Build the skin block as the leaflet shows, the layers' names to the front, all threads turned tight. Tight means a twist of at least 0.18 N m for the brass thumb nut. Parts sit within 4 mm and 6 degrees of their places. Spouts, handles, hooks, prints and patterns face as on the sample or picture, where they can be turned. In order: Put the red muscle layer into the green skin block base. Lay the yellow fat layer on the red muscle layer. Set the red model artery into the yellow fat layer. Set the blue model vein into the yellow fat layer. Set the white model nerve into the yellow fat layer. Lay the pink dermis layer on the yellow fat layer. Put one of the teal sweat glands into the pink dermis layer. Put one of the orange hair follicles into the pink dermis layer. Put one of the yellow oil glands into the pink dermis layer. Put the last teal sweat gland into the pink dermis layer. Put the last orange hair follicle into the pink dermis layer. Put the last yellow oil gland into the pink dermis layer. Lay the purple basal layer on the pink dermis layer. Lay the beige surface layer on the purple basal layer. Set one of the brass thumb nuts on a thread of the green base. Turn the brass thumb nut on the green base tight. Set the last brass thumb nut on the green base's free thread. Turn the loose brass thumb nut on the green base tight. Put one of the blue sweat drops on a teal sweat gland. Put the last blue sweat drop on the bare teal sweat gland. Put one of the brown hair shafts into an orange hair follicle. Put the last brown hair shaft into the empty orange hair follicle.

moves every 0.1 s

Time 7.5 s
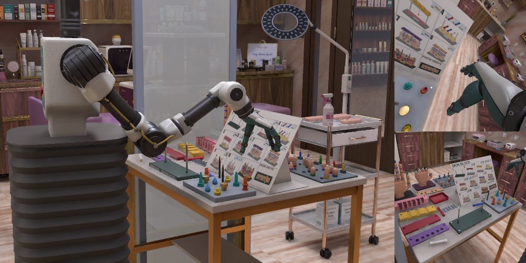C511 R551603699500600500595500530096t515488623i521606624m504606625r487607622l472604602e459590679

R499498501
hold
Ri501500500r500489501l500498501
Ri502500500m501500500r500458494l502476507
Ri502500500m502500500r502437467l506446496
Rm502500500r503450448l507439468
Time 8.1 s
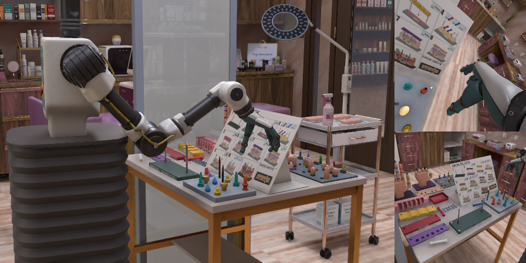C511 R551603699500600500595500530096t515488623i523605624m505606625r488562613l474576609e459590679

Rr502477457l505462455
Rl501489465
Rl500500486
Rt500501500i501499500m500499500r500501495l500501494
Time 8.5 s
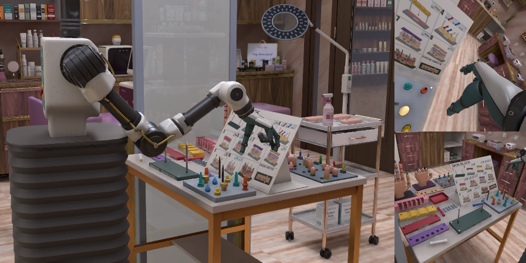C511 R551603699500600500595500530096t515488623i523606624m506606625r490539570l478538563e459590679

R498498494500501500500t500512501i500485501m500488500
R499496485500504500500i500485501
R499494471500507500500t500514501i500488500m500488500
R499492461500510500500t500505500m500495500
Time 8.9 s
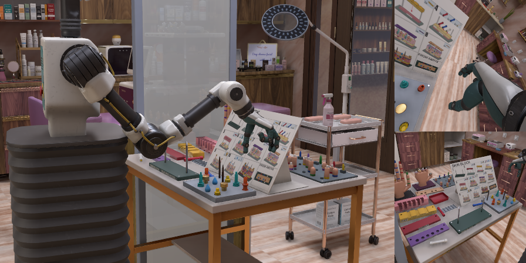C511 R551602693500600500597500526077t515500624i523590625m506594625r490540566l478539560e460592676

R499491454500512499500t500504500m500495500
R500491451500513499500t500504500i500498500m500498500l501500499
R500491450500513500500t500509500i500496500m500496499r500500498l501500498
R500491449499513500500t500501500i500500501m500499500r500500499l501500500
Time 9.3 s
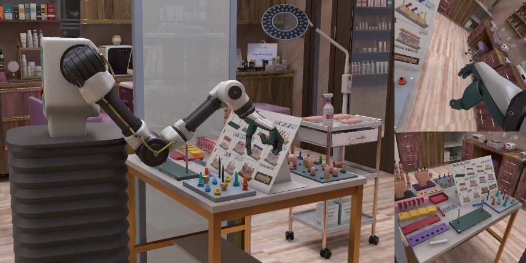C511 R551599673501600500600499509066t515507624i524587625m506590625r490540566l479539559e462595664

R499491449499512500500t500498500i500502500r500500501
R499491450499512500500i500502500r500500501l500500501
R500490451500513500500
R500491453500512500500
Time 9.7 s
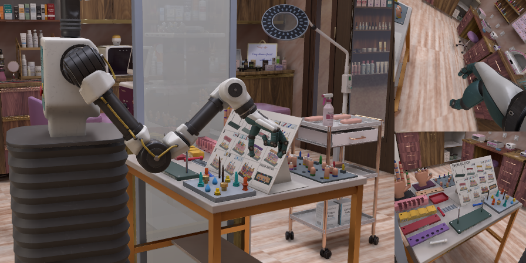C511 R551596653501600500600499491069t515505624i524589625m506589625r490540566l479539560e465597648

R499492459500510500500
R499494470500508500500
R499495483
R499496493499502500500
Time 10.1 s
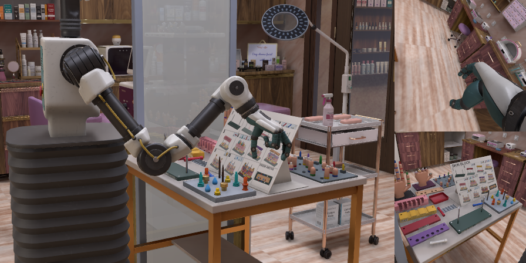C511 R551595640501600500598500480069t515505624i524589625m506589625r490540566l479539560e466596635

hold
hold
hold
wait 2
R498497501
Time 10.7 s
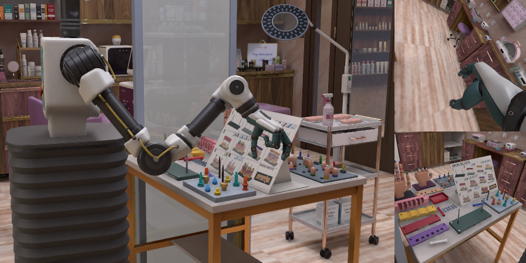C511 R551594639500600500598500480069t515505624i524589625m506589625r490540566l479539560e466596635

hold
R498497501
hold
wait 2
B500501502
